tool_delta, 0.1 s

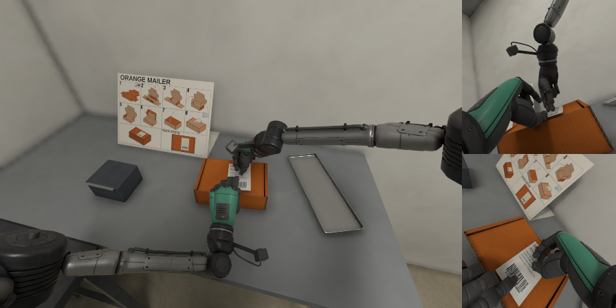R 32 487 469, -11 99 -6, -37 2 93, 5, tips 15 36 124, 23 58 125, 6 55 124, -10 40 66, -21 39 60. L 19 471 388, 24 39 89, 8 90 -42, 10, tips 16 -29 125, 15 -65 125, 6 -43 74, -10 -40 66, -21 -39 59. Base. Head -2 40. Camera 1423, 0 66 75, 100 0 0

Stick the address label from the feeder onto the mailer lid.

R497498513502501500513t500500500i500499500m502524508l500500500 L493501494498500501499t500500500i500501500m500500500r500500500l500500500 B500500500 E500500
